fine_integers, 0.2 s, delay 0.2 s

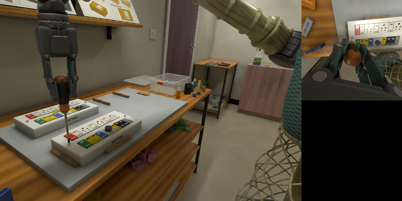R 939 -91 998, 0 0 -100, -93 -37 0, 28. Base. Camera 841 388 1138, -26 -91 -34, -97 25 5
93890,-9058,99832,25945,-17666,9,2844,0,0,0

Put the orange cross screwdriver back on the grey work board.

93941,-8999,100080,29883,-9659,-20,1969,-1,1,-2
